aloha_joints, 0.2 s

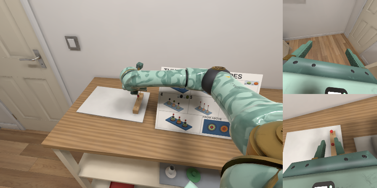R joints 78 53 -82 99 67 -105 -54, 584 -390 129, 50 -49 -71, -70 -72 0, 29. L joints 141 9 91 140 -25 -112 75, 281 573 324, 82 39 -43, 37 -92 -12, 110. Torso joints 364. Base. Head -38 38. Camera 125 -54 534, 62 -49 -61, -62 -78 0
[2.455, 0.151, 1.586, 2.442, -0.432, -1.948, 1.311, 1.00, 1.362, 0.924, -1.428, 1.727, 1.169, -1.837, -0.941, 0.27, 0.364, 0.000, 0.000, 0.000, -0.671, 0.660]

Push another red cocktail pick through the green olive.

[2.455, 0.152, 1.586, 2.442, -0.432, -1.948, 1.311, 1.00, 1.339, 0.925, -1.438, 1.750, 1.156, -1.846, -0.900, 0.27, 0.364, 0.000, 0.000, 0.000, -0.671, 0.660]
